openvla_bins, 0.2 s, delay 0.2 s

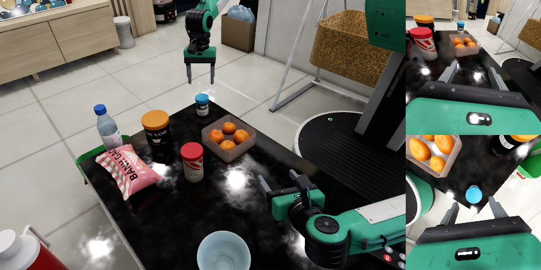R -7 -207 954, 3 82 58, -100 -3 9, 73. L 191 111 649, -16 -40 90, 98 -16 11, 76. Camera 654, -4 -73 -68

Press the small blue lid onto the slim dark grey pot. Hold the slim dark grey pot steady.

128 126 126 128 128 128 169 128 128 128 128 128 128 177
